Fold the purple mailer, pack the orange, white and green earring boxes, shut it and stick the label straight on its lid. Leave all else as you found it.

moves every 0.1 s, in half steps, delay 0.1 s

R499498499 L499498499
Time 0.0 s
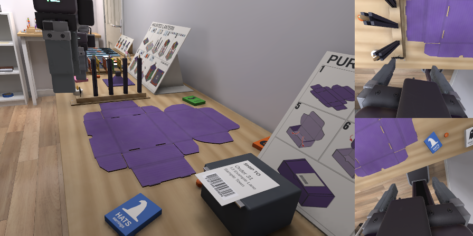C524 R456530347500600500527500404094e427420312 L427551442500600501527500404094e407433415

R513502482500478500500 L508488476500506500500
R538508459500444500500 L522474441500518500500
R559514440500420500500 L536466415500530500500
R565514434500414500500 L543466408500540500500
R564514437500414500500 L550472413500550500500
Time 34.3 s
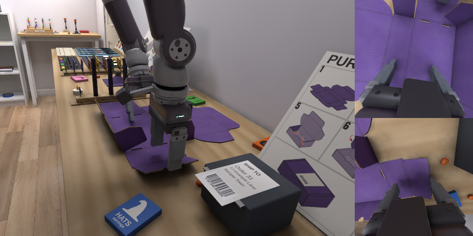C524 R497572363498600504544505410083e471452349 L482577420524585453410501456090e435470434

R489492530511500505487
R491500526516500509500
R492508523521500511474
R494524519527500514500
R505506502496500500504 L505502504500500500500
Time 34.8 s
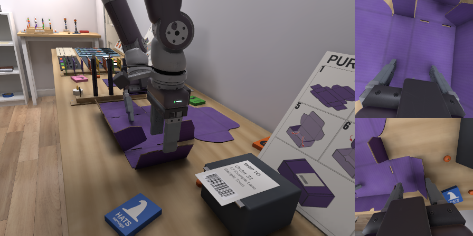C524 R495566366496599509543510410058e469447349 L482577421524585453410501456090e435471434

R507504505497500501500
R505500513506500501500 L504504506
hold
L495504498500500500500
R498496495502500501518 L495508498
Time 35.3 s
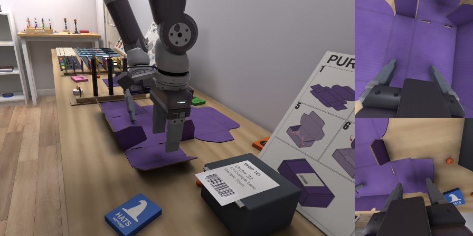C524 R496566367495599510543511411062e469447348 L483577422524585453410501456090e435470434

R505494485 L495522498499502502500
R511492474 L495532496
R517492466 L495532496
R518496469
R513498481 L495532496
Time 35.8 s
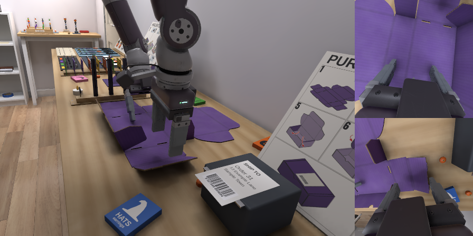C524 R498564362495599512543512411080e471446345 L483577422525584452410501456090e435471435

hold
hold
hold
hold
R495536502495500498500
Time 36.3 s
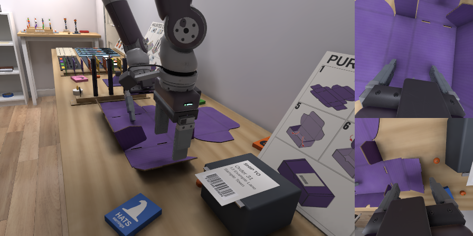C524 R499564359495599511543512411080e471446343 L483577422525584452410501456090e435471435

R488566501491500496500
R492570503492500499500
R498554505
R500538504
R501526503
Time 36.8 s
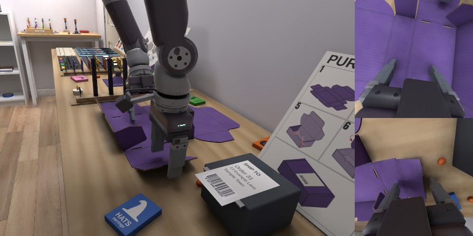C524 R497575360497600507544508410080e474456347 L483577422525584452410501456090e435471435

R502514501
hold
hold
R500500511
R497496516
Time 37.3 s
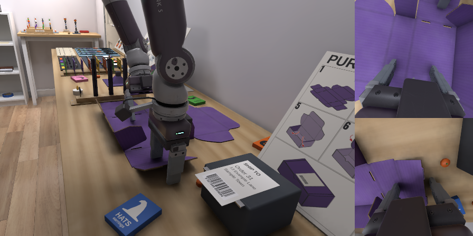C524 R497579360497600507544507410080e475458347 L483577422525584452410501456090e435471435

R497496516
R499498513
R500498509
R502492505
R501486503
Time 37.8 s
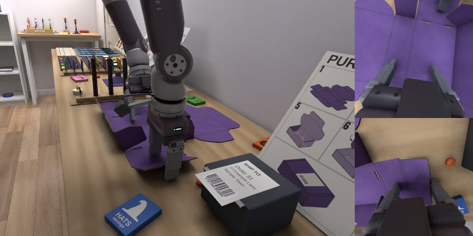C524 R496579362497600507544507410080e474457349 L483577422525584452410501456090e435471435

R500480504
R500472509
R500472509
R506500496
R513530481
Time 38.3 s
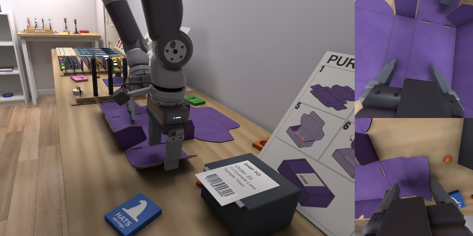C524 R496572364497600507544507410081e472452349 L483577422525584452410501456090e435471435

R512536483
R506526496
R499512508
R496502514
R496492514
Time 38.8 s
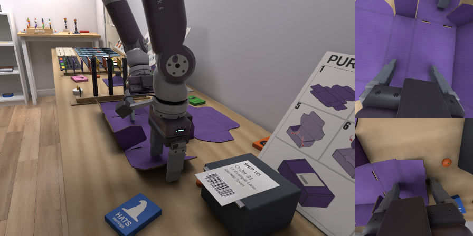C524 R497578361497600507543508410080e474457348 L483577422525584452410501456090e435471435

R498484510
R499474513
R497470516
R496472520
R494474524
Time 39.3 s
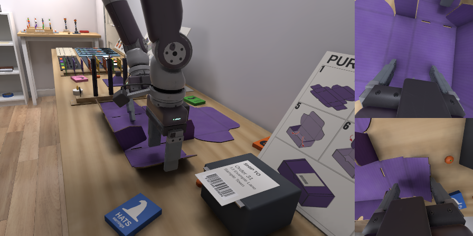C524 R495573364497600507544507410081e472453349 L483577422525584452410501456090e435471435

R495480522502500501500
R496486518505500502489
R496494514510500507500
R497498512516500509484
R500508509520500509500
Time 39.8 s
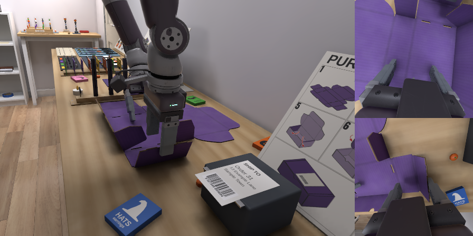C524 R493568368496599509543510410070e469449350 L483577422525584452410501456090e435471435

R503518503522500510483
R504526500522500510500
R504528502518500508500
R503520503511500505500
hold
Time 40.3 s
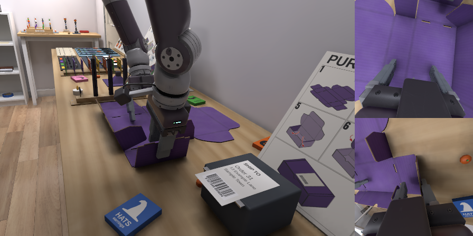C524 R493572369487595528542530414040e474455344 L483577422525584452410501456090e435471435

hold
R501500503500500500490
hold
hold
hold
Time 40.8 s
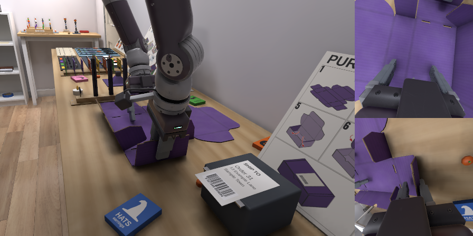C524 R493573368487595529542532415030e474456343 L483577422525584452410501456090e435471435

hold
R499492506
R498478510499500502500
R495464515496500500500
R492456523493500497500
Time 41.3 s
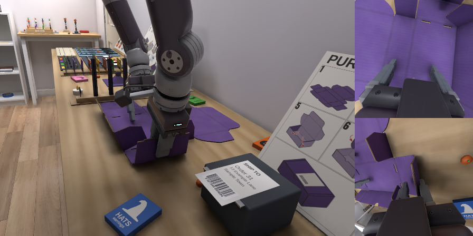C524 R493571369487595529542532415030e473454343 L483577422525584452410501456090e435471435

R487452534487500494500
R485454544482500492500
R481462553476500490500
R478470560474500489500
R477480562474500489500
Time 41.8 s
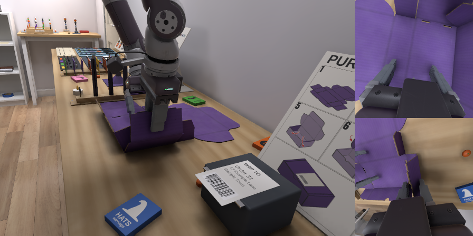C524 R489560377493598516543518411030e464443352 L483577422525584452410501456090e435471435

R480486555480500491500
R497466521493500497500
R513444481505500502500
R527436449515500506500
R534446432518500510500
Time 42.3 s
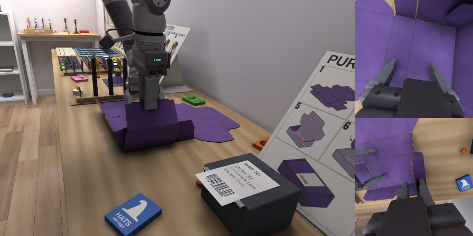C524 R486551384499600505544505410030e456436358 L483577422525584452410501456090e435471435

R540468424516500509500
R540488424512500507500
R526500450507500505500
R513502481
hold
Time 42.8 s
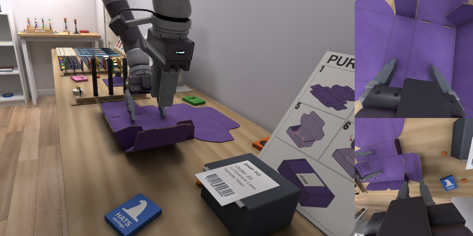C524 R494543367492598517543519412030e460431342 L483577422525584452410501456090e435471435

hold
hold
hold
hold
L489494506503502503500
R504502506500496500540 L478456516508502506460
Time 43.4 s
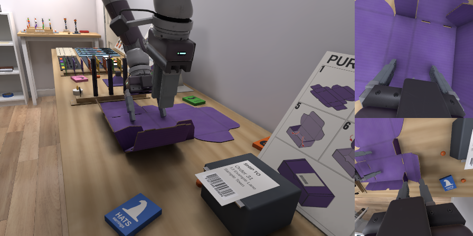C524 R494543366492598517543518412030e461431342 L483577422525584452410501456090e435471435

R501504522502468495540 L461426524518502508460
R494506539505436489536 L439420525529502513460
R491510546506418487500 L419428525538502519486
R494512548504416486500 L413440525540500522460
R498514549505416485500 L407462522538500523460
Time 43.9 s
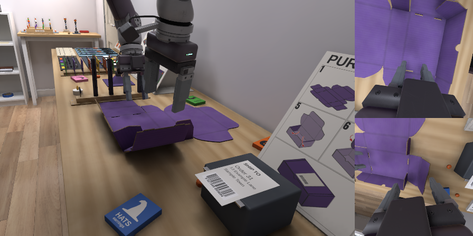C524 R494545373491598516574517435080e461433346 L471562427516594469410500456040e428450431

R499514552506416485500 L399482517535502524500
R499514552506416487500 L391494513533504525500
R499518552506418487500 L389502510532504527500
R498526554508420486500 L388504507530502526500
R499540556510424487500 L395510506529502524500
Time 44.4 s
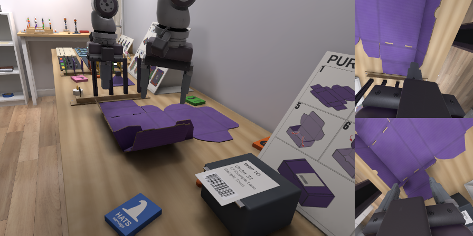C524 R494549387492599513600507505080e460439355 L445558431494600498410494456000e423437423

R499562552512448492500 L432540505520502515500
R500582546514474498500 L471574502
R505594539514492502500 L493588501
R505594533514500502500 L498580499
R501574518 L497548497500500500500
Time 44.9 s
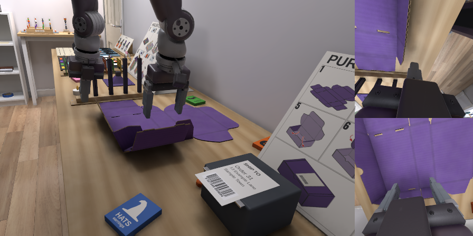C524 R494566400491598520590500544080e465455363 L431571432483598511411489456000e427447421

R498552505 L495516496
R496538498503502499500
R497534497 L498498499
R499522497 L500500500
R499522497
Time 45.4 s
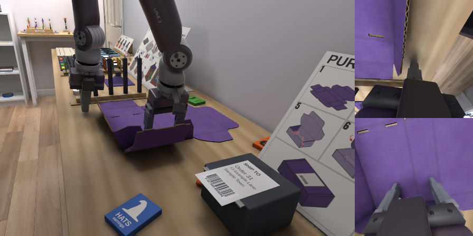C524 R494578403490597524590499544081e468467365 L431577432483598511411489456000e429453422

hold
hold
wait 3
L504500500
hold
hold
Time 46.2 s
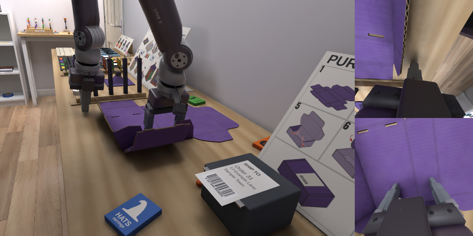C524 R494578403489597524590499544081e468467365 L431577432483598511411489456000e429453422

L503498499
hold
L506498501500500500510
L525496509
L543494517500500500525
L545496518
